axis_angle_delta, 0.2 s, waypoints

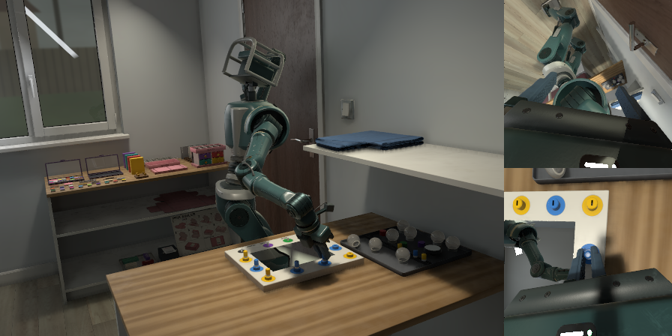R 115 -717 54, 42 25 -87, 52 -85 0, 12. L 101 362 418, 14 -57 -81, 84 -37 40, 110. Base. Camera -273 -1961 618, 14 97 -21, 99 -15 -6

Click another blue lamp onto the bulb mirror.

right position: 0.0 0.0 0.1; gripper: 2.4
left position: 0.0 0.0 -0.1
base: 0.0 0.0 0.0
